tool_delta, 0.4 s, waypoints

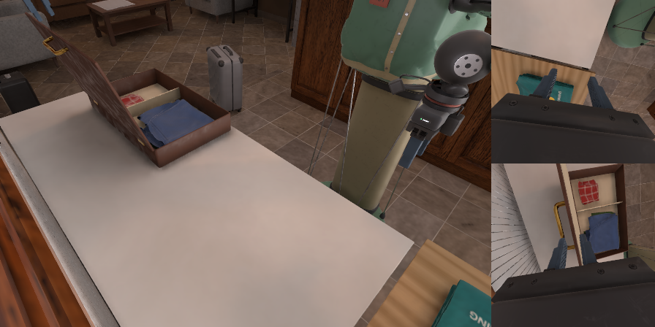R -558 250 893, -5 93 37, 70 -23 68, 25. L 362 407 483, -5 100 -5, 73 7 68, 59. Base. Camera 736, 1 67 74, 100 -1 0

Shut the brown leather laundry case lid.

R495467508496501501500 L499499500500500500500 B500500500
